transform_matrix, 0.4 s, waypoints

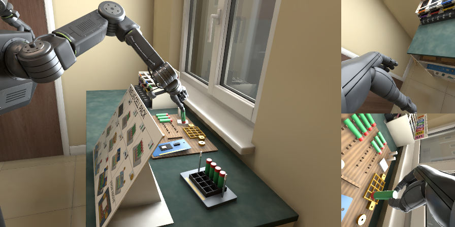R 409 -559 160, 16 -49 -86, 96 29 1, 7, tips 14 25 104, 13 51 105, 5 37 56, -8 35 50, -18 34 46. L 446 228 348, 0 0 -100, -100 0 0, 81, tips 13 10 103, 18 -89 104, 3 -90 105, -11 -90 102, -24 -88 86. Base. Camera -478 -746 500, 90 24 -38, 28 -96 6
right matrix: -0.244 0.957 0.159 0.409 0.821 0.291 -0.491 -0.559 -0.516 0.011 -0.857 0.160; gripper: 0.007; thumb: 0.014 0.025 0.104; index: 0.013 0.051 0.105; middle: 0.005 0.037 0.056; ring: -0.008 0.035 0.050; little: -0.018 0.034 0.046
left matrix: 0.001 -1.000 -0.002 0.446 -1.000 -0.001 0.000 0.228 0.000 0.002 -1.000 0.348; gripper: 0.081; thumb: 0.013 0.010 0.103; index: 0.018 -0.089 0.104; middle: 0.003 -0.090 0.105; ring: -0.011 -0.090 0.102; little: -0.024 -0.088 0.086
base: 0.000 0.000 0.000

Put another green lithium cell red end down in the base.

right matrix: -0.136 0.987 0.080 0.310 0.874 0.158 -0.461 -0.621 -0.467 0.007 -0.884 0.172; gripper: 0.000; thumb: 0.013 0.030 0.103; index: 0.014 0.045 0.104; ring: -0.009 0.035 0.050
left matrix: 0.001 -1.000 -0.003 0.446 -1.000 -0.001 0.002 0.228 -0.002 0.003 -1.000 0.348
